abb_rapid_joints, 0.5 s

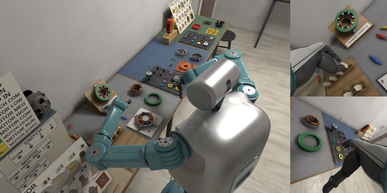R joints 101 47 -99 129 51 -94 106, 466 -199 123, 0 0 -100, 92 -39 0, 96, tips 15 -32 111, 21 125 112, 4 125 112. L joints 69 47 -66 108 36 -87 74, 558 252 82, 0 0 -100, -94 -34 0, 1, tips 15 -34 124, 17 -55 126, 7 -44 68. Torso joints 279. Base. Camera -190 556 1062, 56 -42 -71, -61 -80 0
T_ROB_R: MoveAbsJ [100.8,47.2,-99.2,129.3,51.0,-93.6,106.3], vmax, fine, tool0;
T_ROB_R: g_MoveTo 96.0;
T_ROB_R: Set_thumb [15.1,-31.6,111.4];
T_ROB_R: Set_index [21.1,124.8,111.7];
T_ROB_R: Set_middle [4.0,125.3,112.0];
T_ROB_L: MoveAbsJ [69.2,47.1,-66.0,108.1,35.9,-87.3,74.3], vmax, fine, tool0;
T_ROB_L: g_MoveTo 0.5;
T_ROB_L: Set_thumb [15.2,-33.9,124.0];
T_ROB_L: Set_index [16.6,-55.1,125.7];
T_ROB_L: Set_middle [6.7,-43.8,67.7];
Set_torso [279.0];
Set_base [0.0,0.0,0.0];

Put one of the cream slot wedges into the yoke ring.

T_ROB_R: Set_thumb [15.2,-31.7,111.4];
T_ROB_R: Set_index [21.2,124.8,111.7];
T_ROB_R: Set_middle [4.0,125.1,112.1];
T_ROB_L: MoveAbsJ [73.0,35.1,-69.7,113.7,36.0,-94.7,75.7], vmax, fine, tool0;
T_ROB_L: g_MoveTo 0.0;
T_ROB_L: Set_thumb [17.1,-46.5,120.3];
T_ROB_L: Set_index [18.6,-42.1,120.8];
T_ROB_L: Set_middle [6.7,-43.8,63.1];
Set_base [0.1,-0.1,0.0];
